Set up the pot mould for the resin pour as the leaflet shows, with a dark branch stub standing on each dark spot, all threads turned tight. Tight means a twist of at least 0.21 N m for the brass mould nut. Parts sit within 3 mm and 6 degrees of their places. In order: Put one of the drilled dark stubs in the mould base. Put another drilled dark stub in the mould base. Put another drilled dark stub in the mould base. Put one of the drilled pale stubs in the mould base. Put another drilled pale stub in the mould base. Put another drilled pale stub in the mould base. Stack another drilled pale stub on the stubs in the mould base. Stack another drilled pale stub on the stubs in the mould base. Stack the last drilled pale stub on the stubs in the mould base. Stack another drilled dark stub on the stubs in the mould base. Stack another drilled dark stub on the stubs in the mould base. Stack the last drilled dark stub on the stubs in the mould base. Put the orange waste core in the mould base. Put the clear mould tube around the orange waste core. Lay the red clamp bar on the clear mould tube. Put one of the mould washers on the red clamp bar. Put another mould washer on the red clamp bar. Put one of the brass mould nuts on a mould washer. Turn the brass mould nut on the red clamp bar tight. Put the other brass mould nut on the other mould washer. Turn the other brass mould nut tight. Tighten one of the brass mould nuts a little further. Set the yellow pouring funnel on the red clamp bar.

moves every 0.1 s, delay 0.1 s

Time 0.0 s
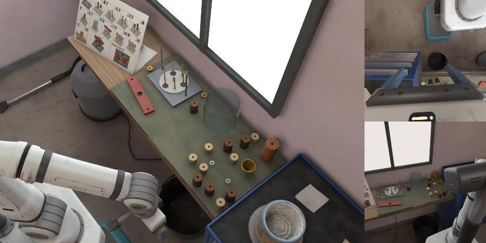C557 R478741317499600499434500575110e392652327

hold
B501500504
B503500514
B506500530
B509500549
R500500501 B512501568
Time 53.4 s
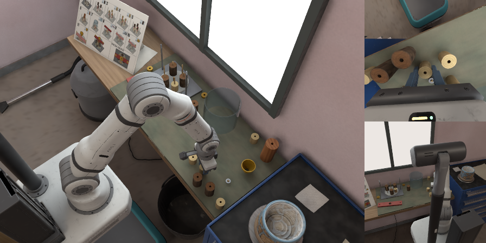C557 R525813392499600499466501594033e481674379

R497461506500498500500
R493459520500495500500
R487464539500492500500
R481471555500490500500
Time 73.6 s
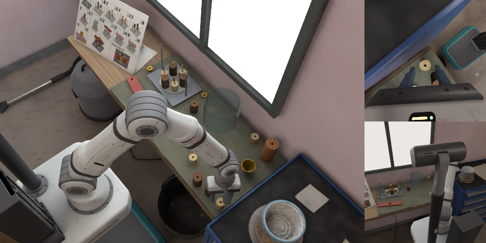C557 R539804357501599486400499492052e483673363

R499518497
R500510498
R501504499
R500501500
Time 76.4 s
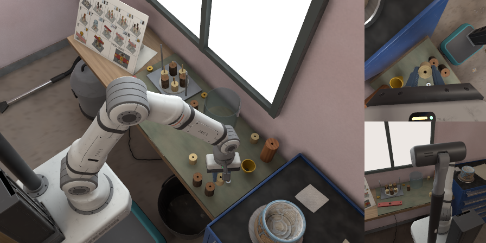C557 R537785372500599485400499493032e469665369

R487476563501502500500
R487478564
R487481565501502501500
R486482566
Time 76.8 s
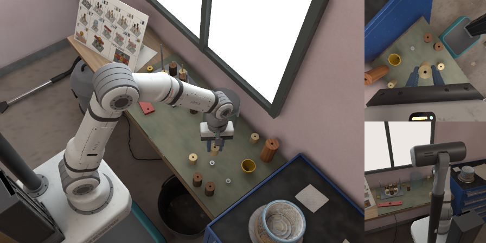C557 R532775397500599485400500495032e462662378

R486484566500502500500
R485485566
R485486566501502500500
R485487566
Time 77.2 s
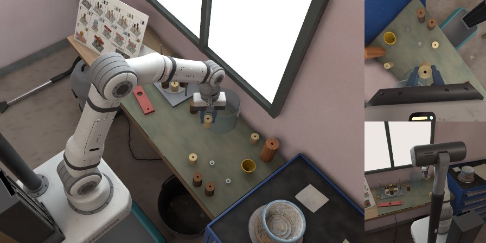C557 R527768423500599484400500497032e460664387

R485489566500502500500
R484491566500502500500
R484492567
R484493566501501501500
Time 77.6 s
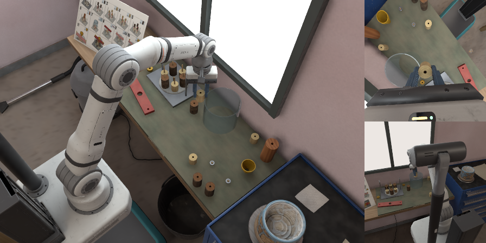C557 R521764450500599484400500500032e460668399

R483495566501502501500
R482499567501502500500
R482503566500502500500
R482508564500502500500
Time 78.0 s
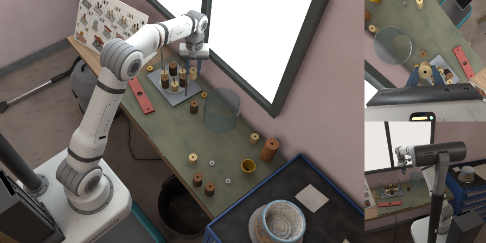C557 R515761476499599485400500502032e461678414

R483516554
R484525540501501500500
R489534522501501500500
R495541509
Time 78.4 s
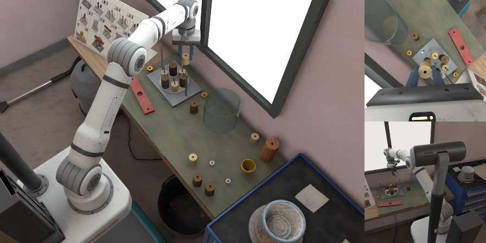C557 R509766497499599484400500504032e461692429

R499539502
R500530500
R500516500
R500507499
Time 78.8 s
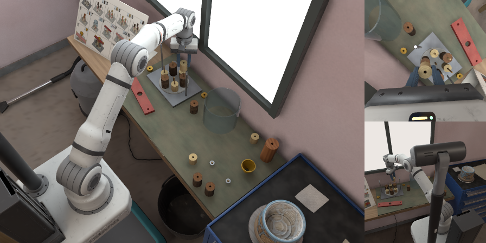C557 R507782501499599485400500505032e462697433

hold
hold
hold
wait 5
R499504500
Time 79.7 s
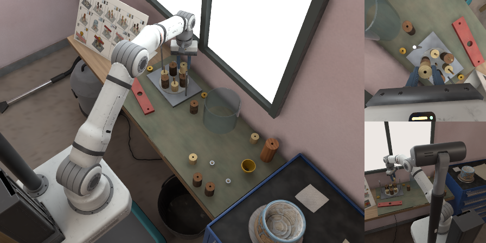C557 R507784501499599485400500505032e463697433

R499509500
R499512500
R500511500
R500513500
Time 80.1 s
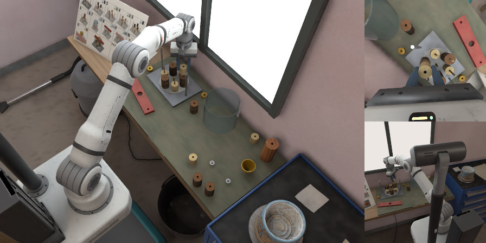C557 R506787501499599485400500505032e463698434

R500515499
R500513499
R500508500500500499500
R500503500
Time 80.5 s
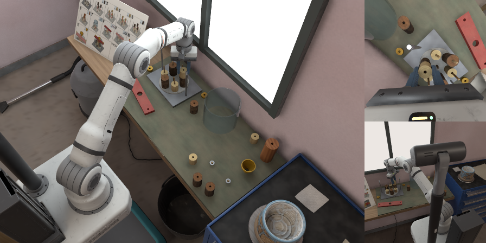C557 R506792501499599485400500505032e463700435

hold
hold
R500500500500500500520
hold
hold
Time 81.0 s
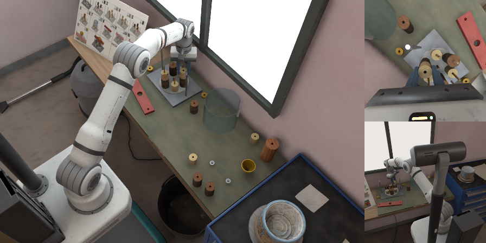C557 R506793501500599485400501505032e463700435

hold
hold
hold
R500498500
R500489500
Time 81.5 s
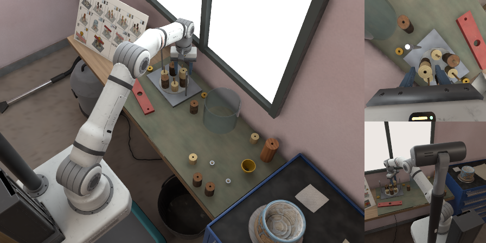C557 R506793501500599485400501505052e463700435

R500478499
R500468498
R502466494
R506474480
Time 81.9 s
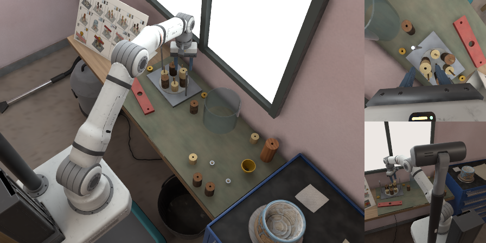C557 R506786501500599485400501505052e462698434

R509487463
R510498447500501500500
R509504439501503500500
R507509435502506500500
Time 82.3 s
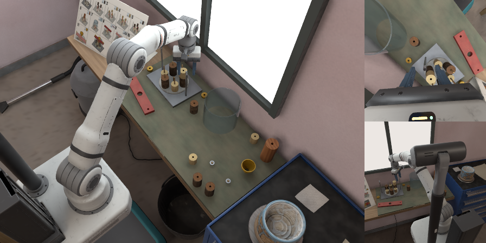C557 R510780485500599485400501506052e462687425

R506512434502507500500
R505514435502508500500
R505514436503509500500
R504514436503510500500
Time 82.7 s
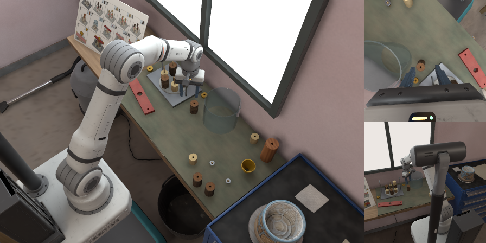C557 R512785459498599489401500516052e462675410

R504515435503510499500
R504515436503510499500
R504516436503510499500
R504516437503510499500
